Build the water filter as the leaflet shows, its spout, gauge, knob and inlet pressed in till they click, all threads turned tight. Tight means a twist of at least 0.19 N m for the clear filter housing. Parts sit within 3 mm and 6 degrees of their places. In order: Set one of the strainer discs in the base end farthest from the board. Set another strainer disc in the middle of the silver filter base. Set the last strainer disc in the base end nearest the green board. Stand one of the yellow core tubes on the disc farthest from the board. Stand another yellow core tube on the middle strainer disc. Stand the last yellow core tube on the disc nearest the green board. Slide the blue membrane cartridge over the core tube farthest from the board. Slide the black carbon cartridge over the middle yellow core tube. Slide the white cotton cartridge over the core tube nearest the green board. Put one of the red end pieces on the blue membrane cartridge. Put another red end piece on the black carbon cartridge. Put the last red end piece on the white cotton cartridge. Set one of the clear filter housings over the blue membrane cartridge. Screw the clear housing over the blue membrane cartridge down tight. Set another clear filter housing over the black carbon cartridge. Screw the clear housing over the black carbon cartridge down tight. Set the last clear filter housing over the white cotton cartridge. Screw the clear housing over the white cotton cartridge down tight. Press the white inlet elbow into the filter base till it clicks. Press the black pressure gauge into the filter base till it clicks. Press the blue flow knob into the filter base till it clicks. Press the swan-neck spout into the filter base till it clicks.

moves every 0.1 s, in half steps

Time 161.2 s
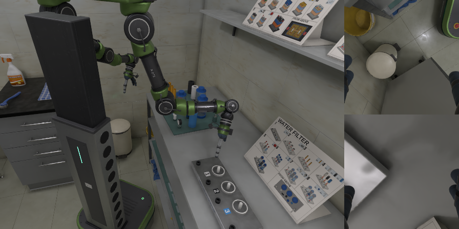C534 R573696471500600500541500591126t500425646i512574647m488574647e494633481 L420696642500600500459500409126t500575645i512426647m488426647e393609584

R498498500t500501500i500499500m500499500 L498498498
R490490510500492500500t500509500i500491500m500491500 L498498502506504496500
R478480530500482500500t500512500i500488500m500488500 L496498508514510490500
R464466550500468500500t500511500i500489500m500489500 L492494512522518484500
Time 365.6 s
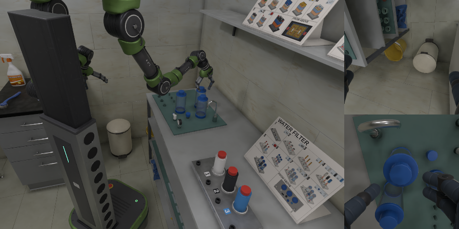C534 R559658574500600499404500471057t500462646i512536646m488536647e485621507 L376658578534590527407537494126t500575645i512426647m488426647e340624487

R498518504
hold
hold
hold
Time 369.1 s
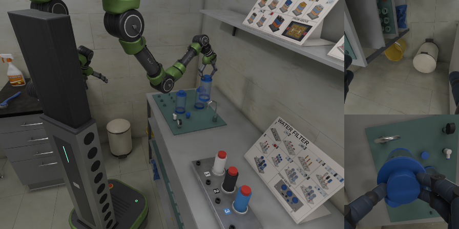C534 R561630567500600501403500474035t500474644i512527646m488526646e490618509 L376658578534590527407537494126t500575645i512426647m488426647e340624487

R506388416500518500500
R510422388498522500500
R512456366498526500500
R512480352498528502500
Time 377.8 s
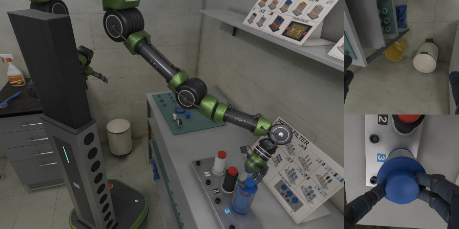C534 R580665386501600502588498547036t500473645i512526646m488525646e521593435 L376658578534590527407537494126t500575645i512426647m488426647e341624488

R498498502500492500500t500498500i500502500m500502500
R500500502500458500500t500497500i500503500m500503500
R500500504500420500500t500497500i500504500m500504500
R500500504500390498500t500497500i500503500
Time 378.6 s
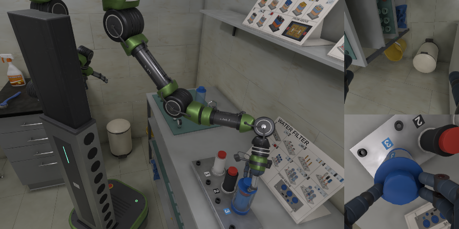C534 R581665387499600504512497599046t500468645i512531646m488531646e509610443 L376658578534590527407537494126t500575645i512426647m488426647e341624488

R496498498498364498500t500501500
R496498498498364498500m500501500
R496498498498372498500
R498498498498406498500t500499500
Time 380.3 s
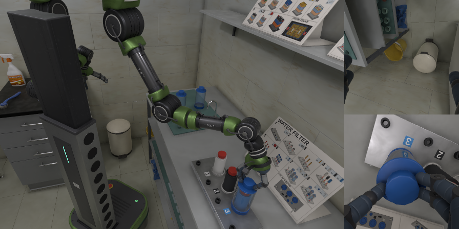C534 R580665387497600501432498573038t500472646i512527647m488527647e497618445 L376658578534590527407537494126t500575645i512426647m488426647e340624488

R498498502500542500500t500520493i500487496m500486496
R498498502500580500500
R496498502500612500500t500519494i500486496m500486496
R496498502500628500500m500486496
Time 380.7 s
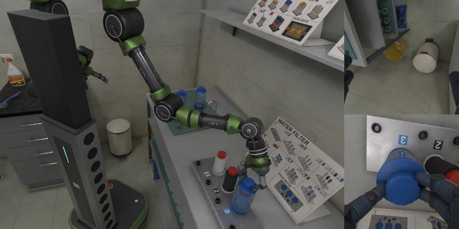C534 R580665386498600503458497591035t500473645i512526646m488526646e500616445 L376658578534590527407537494126t500575645i512426647m488426647e341624488

R498498502498634500500
R498498502498638502500
R498498502498638502500
R498498502498638502500
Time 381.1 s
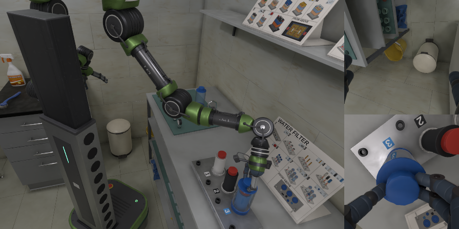C534 R580666386500600504529496595035t500473645i512526646m488525646e509609442 L376658578535590527408538494126t500575645i512426647m488426647e341624488

R500498502498638502500
R500498502498632502500
R498496502500598502500
R498496502500558502500
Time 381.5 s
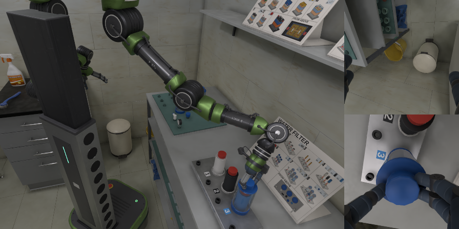C534 R580666386502600502584497555035t500473645i512526646m488525646e519595436 L376658578535590527408538494126t500575645i512426647m488426647e340624488

hold
hold
hold
hold
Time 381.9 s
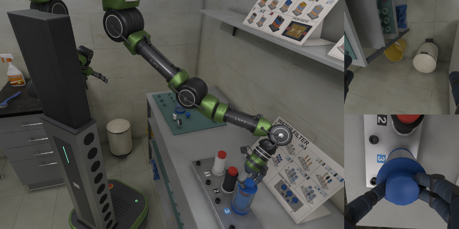C534 R580666386501600502589498545035t500473645i512526646m488525646e521593434 L376658578534590527407537494126t500575645i512426647m488426647e341624488

Rt500515496i500490498m500490498
R500496502t500505499i500496499m500496499
R500496502500498500500t500499500i500501500m500501500
R500496502500492500500t500498500i500502500m500502500
R500498502500458500500t500497500i500503500m500503500
R500498502500420498500t500497500i500504500m500504500
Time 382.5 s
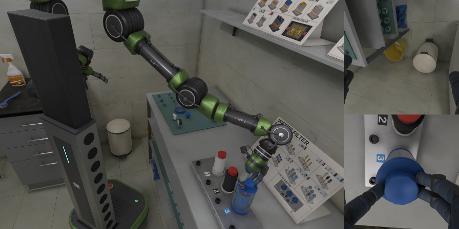C534 R580666386501600502588498547040t500470645i512527646m488527646e521594435 L376658578534590527407537494126t500575645i512426647m488426647e341624488

R498498502500388498500m500504500
R496498502500372500500
R494498500498366500500
R496498500498364500500t500499499
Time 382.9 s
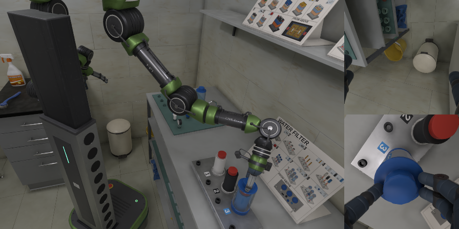C534 R581666387500600504540496592046t500468645i512531646m488531646e512606441 L376658578534590527407537494126t500575645i512426647m488426647e341624488

R496498500498364500500
R496498498498362498500
R496498498498362498500t500500501i500501500m500501500
R496498498498370496500t500500501
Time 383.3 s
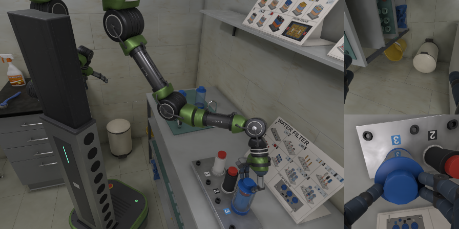C534 R581666387497600503467496594047t500467645i512531646m488531646e501615444 L376658578534590527407537494126t500575645i512426647m488426647e340624488

R498498498496406496500
R498498498498446498500i500501500
R498498498498476498500
hold
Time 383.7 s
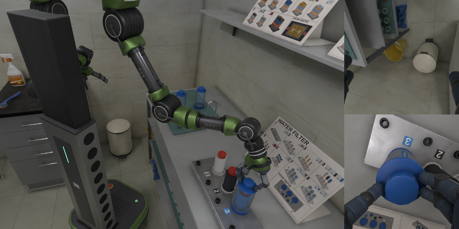C534 R581666387497600501432497573048t500467645i512532646m488532646e497618445 L376658578534590527407537494126t500575645i512426647m488426647e340624488

R498498500
hold
Rt500504500i500496500m500496500
Rt500505500m500495500
R498498502500502500500t500505500i500496500
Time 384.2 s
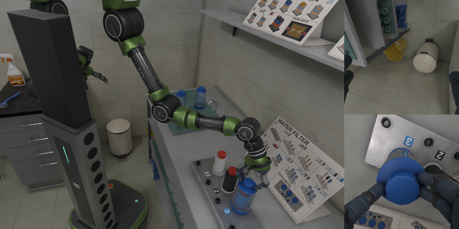C534 R581665386498600501431498572043t500469645i512530646m488529646e497618445 L376658578534590527407537494126t500575645i512426647m488426647e340624488

Rt500505500i500496500m500495500
Rt500501500i500496500
Rt500504499i500498500m500498500
R498498500500508500500t500511497i500493498m500493498
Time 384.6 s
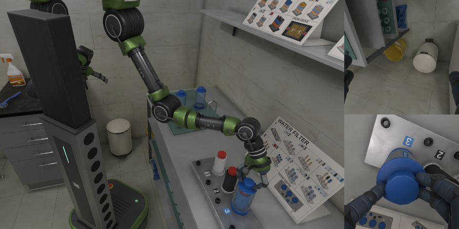C534 R581665387498600501432498573038t500472645i512527646m488527647e497618445 L376658578534590527407537494126t500575645i512426647m488426647e340624488

R498500500500542500500t500518494i500488497m500487496
R496500502500580500500t500519493i500486496m500486495
R496498502500612500500t500519494i500486496m500485496
R496498502500628500500
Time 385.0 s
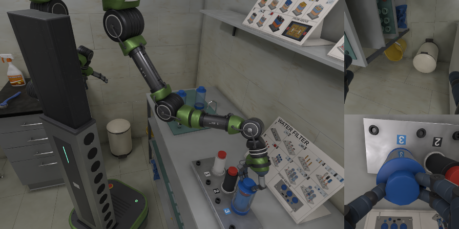C534 R580666386498600503466497594035t500473645i512526646m488525646e500616445 L376658578534590527407537494126t500575645i512426647m488426647e340624488

R498498502498634500500
R498498502498638502500
R498498502498638502500
R498498502498638502500
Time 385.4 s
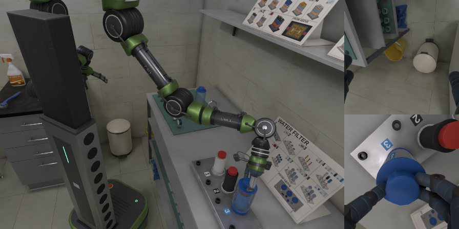C534 R580666386500600504539497592035t500473645i512526646m488525646e509609442 L376658578535590527408538494126t500575645i512426647m488426647e341624488

R498498502498638502500
R498498502500632502500
R498496502500596502500
R498496502500556502500
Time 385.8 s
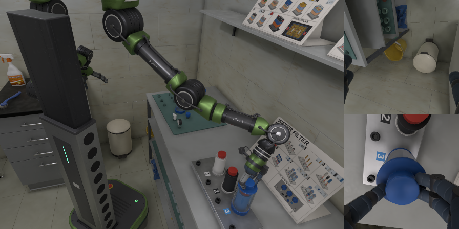C534 R580666386502600502584497554035t500473645i512526646m488525646e519595436 L376658578535590527408538494126t500575645i512426647m488426647e340624488

hold
hold
hold
hold
Rt500515496i500490498m500490498
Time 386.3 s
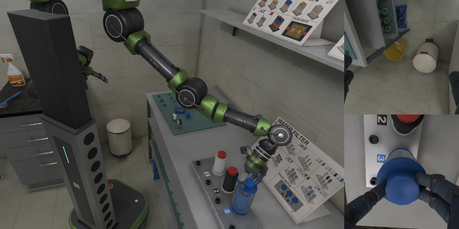C534 R580666386501600502589498545035t500473645i512526646m488525646e521593434 L376658578534590527407537494126t500575645i512426647m488426647e341624488

Rt500505499i500496499m500496499
Rt500499500i500501500m500501500
R500498502500492500500t500498500i500502500m500502500
R500498502500458500500t500497500i500503500m500503500
R500498502500420500500t500497500i500504500m500504500
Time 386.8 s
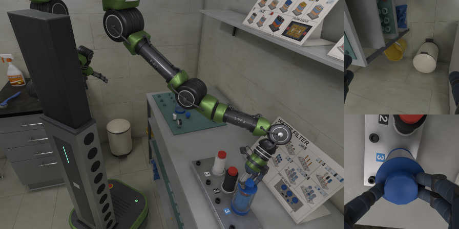C534 R581666386501600503586498550041t500470645i512528646m488527646e520594435 L376658578534590527407537494126t500575645i512426647m488426647e341624488

R498498502500388500500
R496498502500372500500
R494498502498366500500
R494498500498364500500
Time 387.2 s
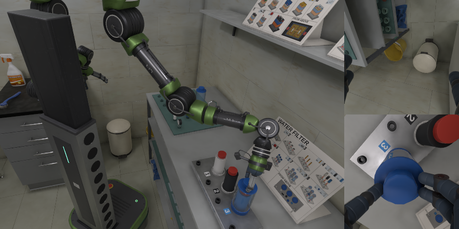C534 R581666387499600504531496595046t500468645i512531646m488530646e511607441 L376658578534590527407537494126t500575645i512426647m488426647e341624488

R496498500498364500500m500501500
R496498498498364498500
R496498498498364498500m500501500
R496498498498370498500i500501500m500501500
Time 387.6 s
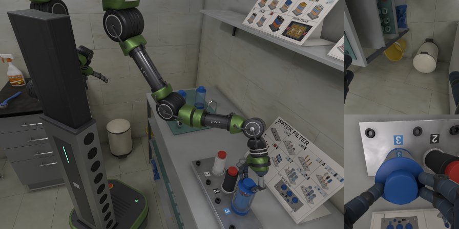C534 R580666387497600503458496591046t500468645i512531646m488531646e501615445 L376658578534590527407537494126t500575645i512426647m488426647e340624488

R498498498498404498500
Rt500499500
Rm500501500
R498498500500492498500
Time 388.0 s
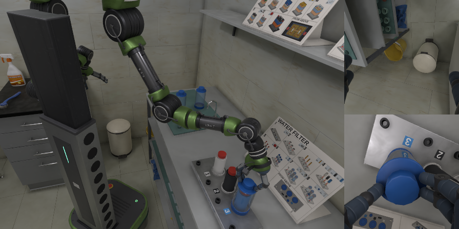C534 R581666387497600501432497573047t500467645i512532646m488531646e497618445 L376658578534590527407537494126t500575645i512426647m488426647e340624488

hold
hold
hold
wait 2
Rt500504500i500496500m500495500
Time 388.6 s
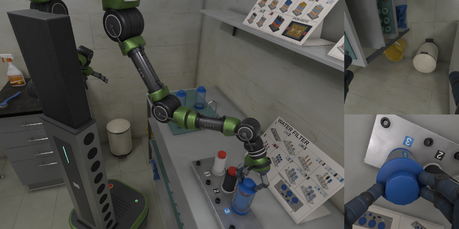C534 R580666387497600501431498572048t500467645i512532646m488532646e497618445 L376658578534590527407537494126t500575645i512426647m488426647e340624488

hold
Rt500504500
R498498502500502500500t500504500i500496500m500495500
Rt500504500i500496500
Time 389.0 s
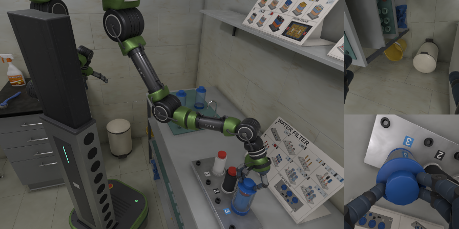C534 R580666387497600501431498573040t500471645i512528646m488527646e497618445 L376658578534590527407537494126t500575645i512426647m488426647e340624488

R498498502500508500500t500503500i500499500m500498500
R498498500500542500500t500510497i500494498m500493498
R498498500500580500500t500517494i500488497m500487496
R498498502500612500500t500519494i500487497m500486496
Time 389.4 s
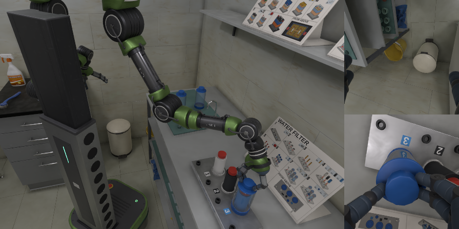C534 R580666386497600502445497583036t500473645i512526646m488526646e498617445 L376658578534590527407537494126t500575645i512426647m488426647e340624488

R498498502498628500500t500519494i500486497m500485496
R498498502498634500500
R498498502498636502500
R498498502498638502500m500486496
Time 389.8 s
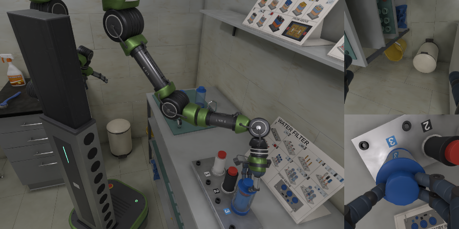C534 R580666386500600504511496599035t500473645i512525646m488525646e507611443 L376658578535590527408537494126t500575645i512426647m488426647e341624488

R500498502498638502500
R500498502498638502500
R500498502498632502500
R498496502498596502500
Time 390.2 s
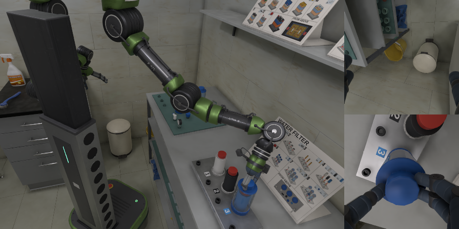C534 R580666386502600503575497566035t500473645i512525646m488525646e518599437 L376658578535590527408538494126t500575645i512426647m488426647e340624488

R498496502500556502500
hold
hold
hold
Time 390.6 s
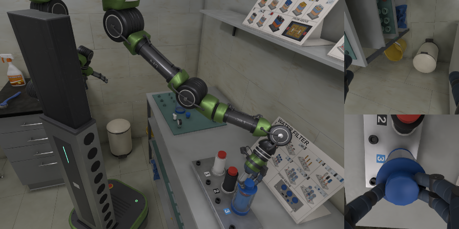C534 R580666387501600502589498546035t500473645i512525646m488525646e521593435 L376658578534590527407537494126t500575645i512426647m488426647e340624488

hold
Rt500514496i500490497m500490497
Rt500505499i500497499m500496499
Rt500499500i500501500m500501500
R500498502500492500500t500498500i500502500m500502500
R500498500500458500500t500497500i500503500m500503500
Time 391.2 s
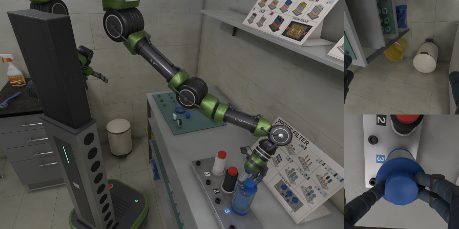C534 R580666387502600503589497546039t500470645i512526646m488526646e521593434 L376658578534590527407537494126t500575645i512426647m488426647e341624488

R500498500500420500500t500497500i500504500m500504500
R498498502500388500500
R496498502498372500500
R494498502498366500500
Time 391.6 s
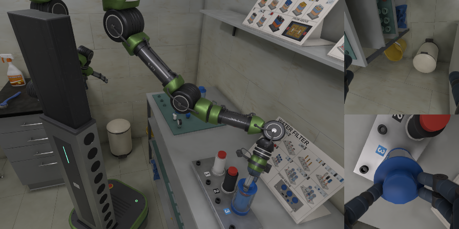C534 R581666387500600504556496583045t500467645i512530646m488530646e514603440 L376658578534590527407537494126t500575645i512426647m488426647e341624488

R494498500498364500500
R494498500498364500500
R494498498498364498500i500501500m500501500
R496498498498364498500i500502500m500502500
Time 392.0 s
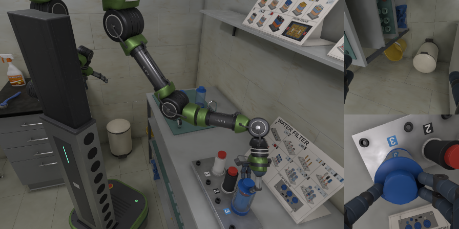C534 R581666387497600503485496599046t500467645i512530646m488530646e504614444 L376658578534590527407537494126t500575645i512426647m488426647e340624488

R496498498498370498500
R498498498498404498500
hold
hold
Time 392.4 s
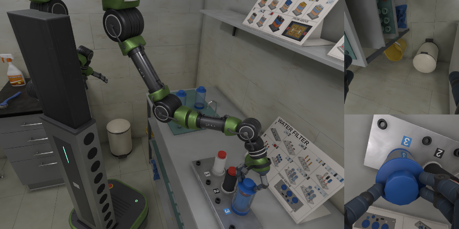C534 R580666387497600501434497575047t500467645i512532646m488532646e497618445 L376658578534590527407537494126t500575645i512426647m488426647e340624488

R498498500500492498500
Rm500501500
hold
hold
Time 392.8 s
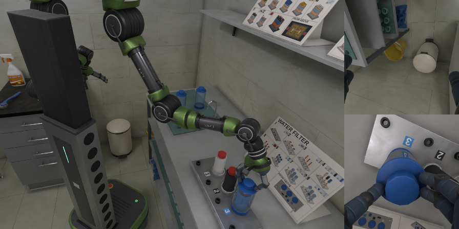C534 R580666387497600501431497572048t500467645i512532646m488532646e497618445 L376658578534590527407537494126t500575645i512426647m488426647e340624488

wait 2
Rt500504500i500496500m500496500
hold
Rt500504500i500496500m500496500
R498498502500502500500t500504500i500496500m500496500
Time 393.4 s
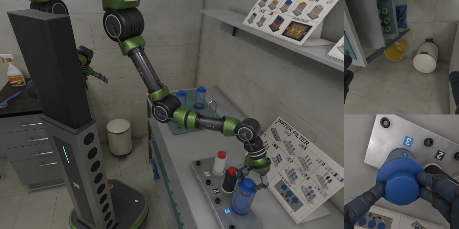C534 R580666387497600501431497572041t500470645i512528646m488529646e497618445 L376658578534590527407537494126t500575645i512426647m488426647e340624488

Rt500499500i500496500m500496500
R498498502500508500500t500500501i500501500m500501500
R498498502500542500500t500507498i500496499m500496499
R498498500500580500500t500516496i500491498m500490498
